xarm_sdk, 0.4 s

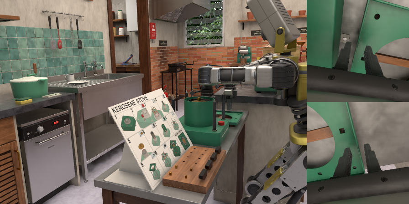R 342 -349 819, -1 0 -100, 0 -100 0, 26. L 420 -104 819, 0 0 -100, -1 -100 0, 27. Base. Camera 35 1324 1207, 44 -87 -20, -90 -44 -4
right.set_servo_cartesian([342.1, -349.3, 819.2, 179.8, 0.4, -0.1])
right.set_gripper_position(202)
left.set_servo_cartesian([420.0, -104.0, 819.4, -179.8, 0.1, -0.4])
left.set_gripper_position(209)
base.move(0.0, 0.0, 0.0)

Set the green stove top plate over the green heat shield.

right.set_servo_cartesian([342.1, -349.1, 798.1, 179.8, 0.2, 0.1])
left.set_servo_cartesian([420.5, -103.6, 798.2, -179.8, 0.1, -0.4])
